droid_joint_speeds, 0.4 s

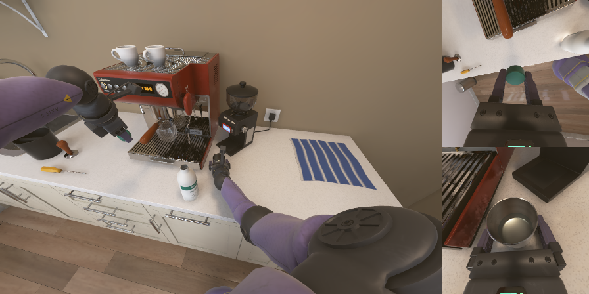R joints 26 7 7 46 118 18 72, 495 -307 19, 80 -43 -42, -47 -88 0, 68. L joints 108 -3 -119 37 -64 62 144, 531 -6 290, 40 -14 -90, -88 -33 -34, 31. Torso joints 523. Camera 96 -49 544, 62 -42 -67, -56 -83 0

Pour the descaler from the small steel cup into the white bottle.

[0.03, 0.00, 0.01, -0.08, -0.22, -0.04, 0.20, 0.09, 0.00, 0.00, 0.00, 0.00, 0.00, 0.00, 0.00, 1.00, 0.000]
